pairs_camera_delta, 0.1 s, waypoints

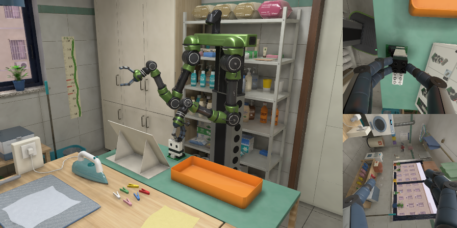R -363 -276 2037, -95 9 -30, 0 -96 -29, 106, tips 0 -63 146, 12 61 147, -12 61 147. L 49 160 1846, 1 95 32, -67 24 -71, 25, tips 0 20 144, 12 -22 146, -12 -22 146. Base. Camera 840, 0 -96 -29

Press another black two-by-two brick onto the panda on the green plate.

R: position x=+0 y=+0 z=+0 rotation rx=-0.2 ry=+0.1 rz=-0.3 grip=-1 thumb thumb_x=+0 thumb_y=+0 thumb_z=+0 index index_x=+0 index_y=+0 index_z=+0 middle middle_x=+0 middle_y=+0 middle_z=+0 | L: position x=+0 y=+3 z=+2 rotation rx=-0.3 ry=-0.1 rz=+0.4 grip=-15 thumb thumb_x=+0 thumb_y=-28 thumb_z=-13 index index_x=+0 index_y=+25 index_z=-10 middle middle_x=+0 middle_y=+25 middle_z=-10 | base forward=+1 left=+0 turn_left=+0.0
